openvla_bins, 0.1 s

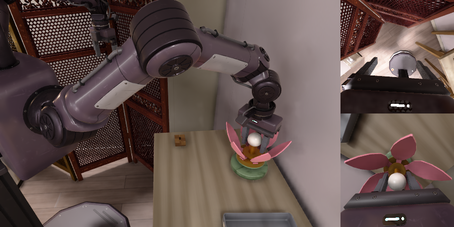R 260 95 692, 8 79 60, -70 -39 60, 50. L -279 -252 982, 3 82 57, 80 32 -51, 110. Base. Camera 577, -3 -82 -57

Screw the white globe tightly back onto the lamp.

128 128 128 127 92 104 115 128 128 128 128 128 128 255 128 128 128
